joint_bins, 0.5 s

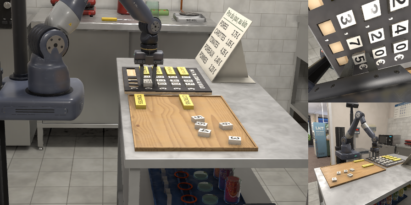R joints -30 40 98 0 42 -60, 420 209 37, 0 0 -100, 100 0 0, 35. Torso joints 534. Base. Camera 267 -1739 594, 9 95 -31, 100 -8 4

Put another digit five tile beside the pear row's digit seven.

128 131 128 128 125 128 60 128 128 128 128
